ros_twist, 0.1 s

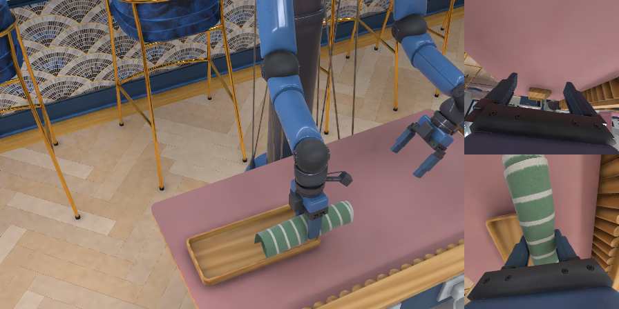R 614 -331 96, 8 0 -100, 100 4 8, 49. L 513 23 91, 2 -64 -77, 100 3 0, 94. Base. Camera 1365 -815 1201, -67 26 -70, 37 93 -1

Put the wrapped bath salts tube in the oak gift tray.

right_twist: {linear: {x: -0.020, y: -0.197, z: 0.007}, angular: {x: 0.01, y: 0.04, z: -0.04}}
right_gripper: {position: 0.040}
left_twist: {linear: {x: 0.000, y: 0.000, z: 0.000}, angular: {x: 0.00, y: 0.00, z: 0.00}}
left_gripper: {position: 0.094}
cmd_vel: {linear: {x: 0.000, y: 0.000}, angular: {z: 0.00}}
